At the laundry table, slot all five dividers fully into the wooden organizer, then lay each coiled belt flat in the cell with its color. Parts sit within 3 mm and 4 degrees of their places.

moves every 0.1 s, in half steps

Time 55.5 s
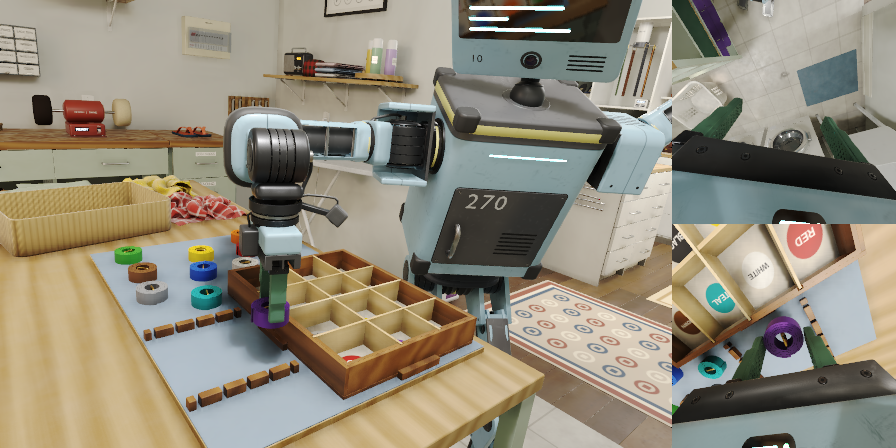C517 R483579395500600500530500405053e464527470 L694518428500600501600500507110e722472499

R615484521500542500500
R627498524500546500500
R629502524500546500500
R625504524500544500500e528496455
R613506521500542498500e530490457
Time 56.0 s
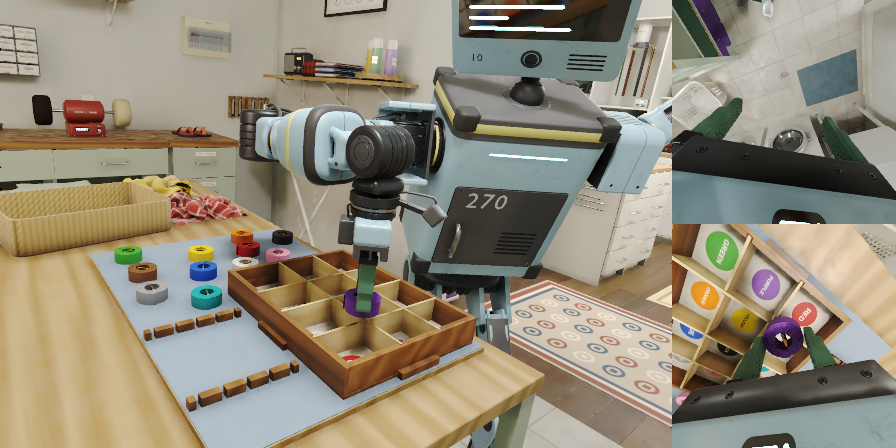C517 R518578402499600500490500401053e469526461 L694519428500600501600500507110e721472499

R587512516500532498500
R550518508500520498500
R520524505502510500500
R506512502
R502506500
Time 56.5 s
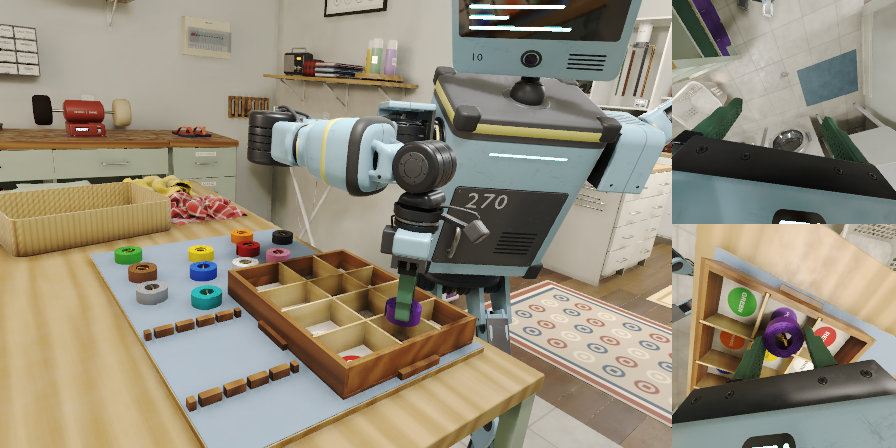C517 R531582404500600500473500404053e473526455 L694519428500600501600500507110e722471499

hold
hold
hold
R500510500
R500524500
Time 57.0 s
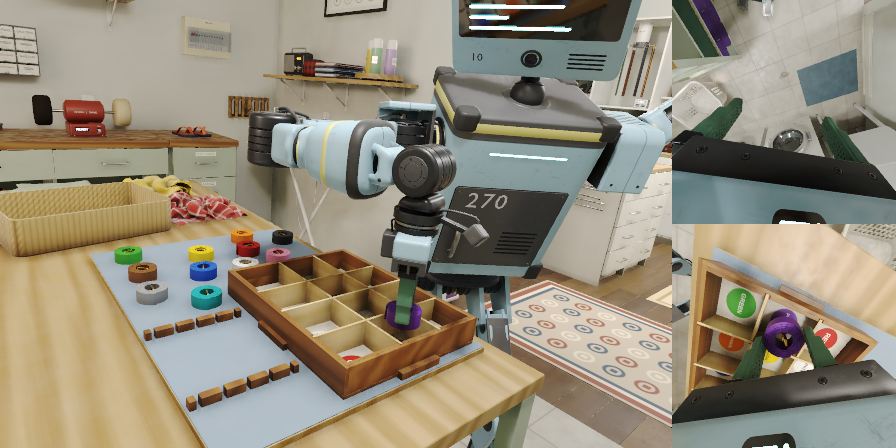C517 R531584404500600500473500404053e473526455 L694519428500600501600500507110e722471499

R500542500
R500552500
R500546500
R500530500
R500514500
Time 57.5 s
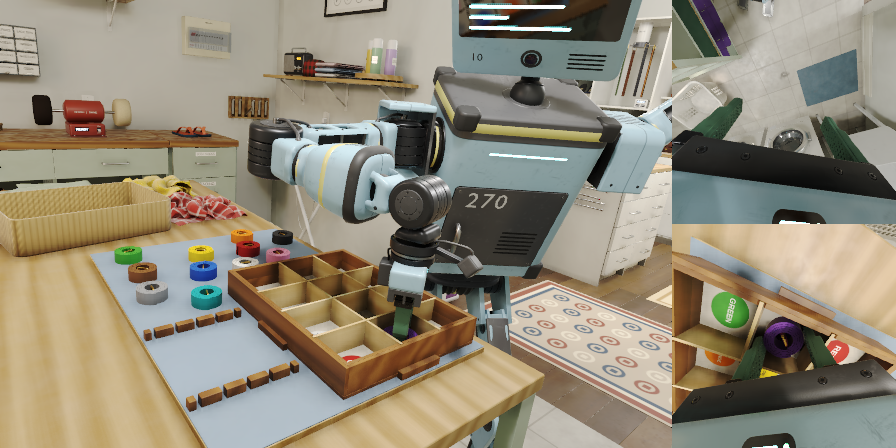C517 R531594404500600500473500404053e474531455 L694519428500600501600500507110e722471499

hold
hold
R500500500500500500510
R500500500500500500505
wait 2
R500498500
